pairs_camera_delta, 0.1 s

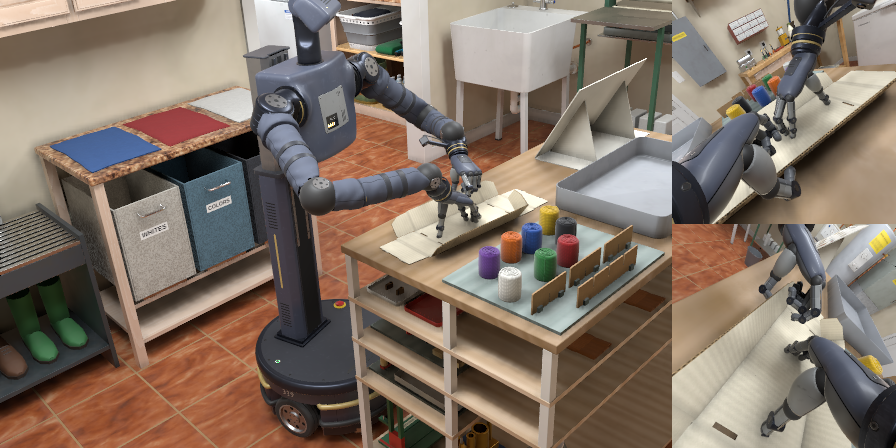R 335 5 2048, 12 88 45, 76 -38 53, 96, tips 12 -17 121, 22 105 124, 2 112 122, -13 108 121, -28 104 102. L 367 -71 2132, -3 99 13, -30 -13 94, 27, tips 18 -17 107, 16 -75 108, 6 -43 74, -10 -40 67, -22 -39 60. Base. Camera 973, -9 -89 -45

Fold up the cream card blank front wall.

R: position x=-3 y=+24 z=+9 rotation rx=+0.1 ry=-0.9 rz=+1.4 grip=-1 thumb thumb_x=+2 thumb_y=+7 thumb_z=+3 index index_x=-1 index_y=+0 index_z=+0 middle middle_x=+2 middle_y=-5 middle_z=+2 ring ring_x=+0 ring_y=+0 ring_z=+0 little little_x=+0 little_y=+0 little_z=+0 | L: position x=+19 y=-3 z=-17 rotation rx=+0.7 ry=-0.6 rz=+2.5 grip=-2 thumb thumb_x=-2 thumb_y=-2 thumb_z=-2 index index_x=+0 index_y=+0 index_z=+0 middle middle_x=+0 middle_y=+0 middle_z=-1 ring ring_x=+0 ring_y=+0 ring_z=+0 little little_x=+0 little_y=+0 little_z=+0 | base forward=+0 left=+0 turn_left=+0.0
